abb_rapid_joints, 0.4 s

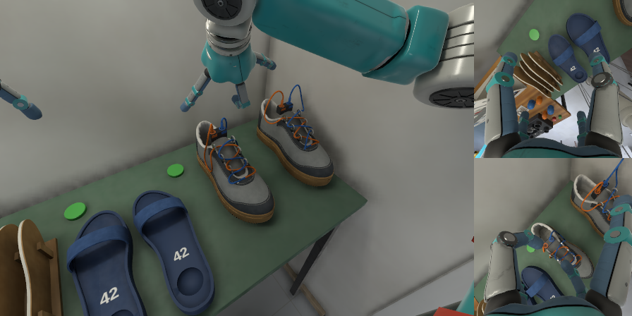R joints 29 33 -35 110 14 -103 -130, 479 -274 252, 43 -27 -86, -89 5 -46, 40, tips 0 -27 111, 96 0 109, 0 27 111, -92 0 112. L joints 74 30 -69 84 -101 89 -23, 479 88 312, 0 0 -100, 0 -100 0, 126, tips 0 73 123, 73 0 123, 0 -73 123, -73 0 123. Torso joints 666. Base. Head -36 44. Camera 142 -48 464, 58 -42 -70, -59 -81 0
T_ROB_R: MoveAbsJ [28.6,32.7,-35.3,110.1,14.3,-103.2,-130.5], vmax, fine, tool0;
T_ROB_R: g_MoveTo 40.1;
T_ROB_R: Set_thumb [0.0,-27.0,110.7];
T_ROB_R: Set_index [95.7,0.0,108.6];
T_ROB_R: Set_middle [0.0,26.5,111.1];
T_ROB_R: Set_ring [-91.9,0.0,112.3];
T_ROB_L: MoveAbsJ [73.6,30.0,-69.0,84.3,-101.3,89.1,-23.0], vmax, fine, tool0;
T_ROB_L: g_MoveTo 126.1;
T_ROB_L: Set_thumb [0.0,72.7,123.1];
T_ROB_L: Set_index [72.8,0.0,123.1];
T_ROB_L: Set_middle [0.0,-72.8,123.1];
T_ROB_L: Set_ring [-72.8,0.0,123.1];
Set_torso [666.2];
Set_base [0.0,0.0,0.0];
Set_head [-36.0,44.4];

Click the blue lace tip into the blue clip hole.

Stop;
